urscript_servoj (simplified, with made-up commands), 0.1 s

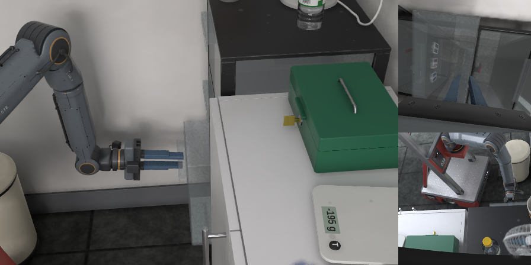R joints 20 66 110 -124 81 -93, 663 -420 416, 26 -96 -11, 3 -11 99, 25. Torso joints 251. Camera -514 -731 1469, 77 16 -61, 19 -98 -2
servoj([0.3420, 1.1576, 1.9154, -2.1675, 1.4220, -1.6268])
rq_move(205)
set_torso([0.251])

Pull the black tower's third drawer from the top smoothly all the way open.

servoj([0.2613, 1.1369, 1.9831, -2.0910, 1.4298, -1.5822])
rq_move(255)
